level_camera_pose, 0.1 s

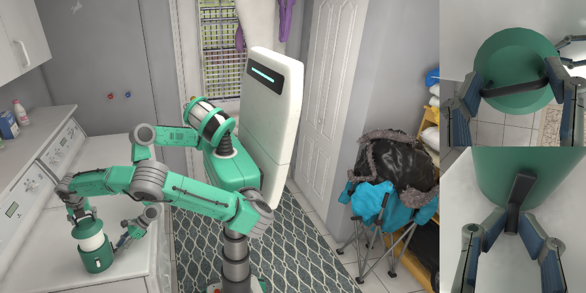R -479 957 859, -70 62 -36, -46 0 89, 15. L -564 749 822, -17 94 31, 89 1 46, 65. Base. Camera 998, -2 48 88, 100 4 0
R380739465430562464454500589015 L359687455483594531589501546065 B500500500

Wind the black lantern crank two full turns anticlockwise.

R377738471430562464454500589012 L359689455484594531589500545056
